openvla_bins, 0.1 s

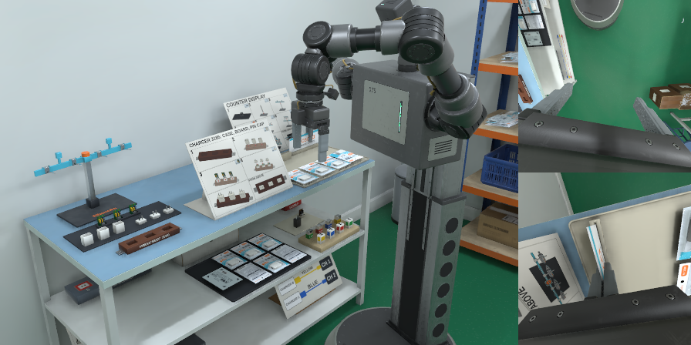R 245 -164 2646, 1 92 38, 70 26 -66, 1. L 129 -58 1389, 2 93 38, 46 32 -83, 110. Base. Camera 1703, -2 -93 -38

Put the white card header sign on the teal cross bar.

128 128 128 128 128 128 0 128 128 128 128 128 128 255 128 128 128
